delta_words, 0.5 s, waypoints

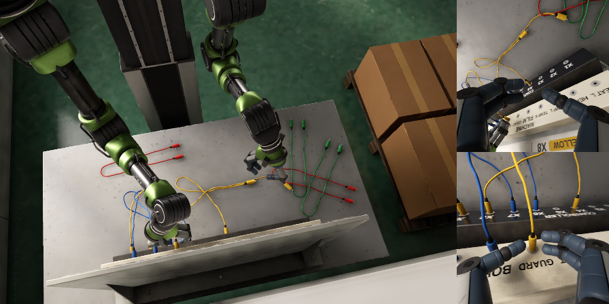R -164 1127 161, 20 97 -12, 95 -16 28, 21, tips 0 -18 128, 12 20 130, -12 20 132. L 107 1053 352, -15 97 -21, 83 0 -56, 25, tips 0 22 129, 12 -20 130, -12 -20 130. Base. Camera 2153, 0 93 38, 100 0 0

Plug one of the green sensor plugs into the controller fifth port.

R left 71 up 30 away 49 tipnear 10 ccw 16 open 3t500498501i500500500m500500499 L right 0 close 1t500501500i500499500m500500500 B500500500
